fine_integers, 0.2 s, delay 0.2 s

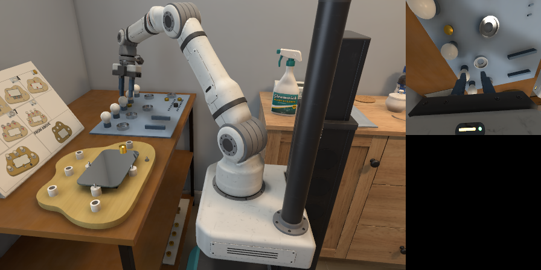R 548 -350 884, 6 28 -96, -98 20 0, 33. Base. Camera 80 702 1261, 12 -88 -46, -99 -13 0
54782,-35015,88435,-18350,22512,2708,3350,0,0,0

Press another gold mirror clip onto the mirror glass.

58143,-44667,86711,-18590,22338,2610,3350,18,0,1
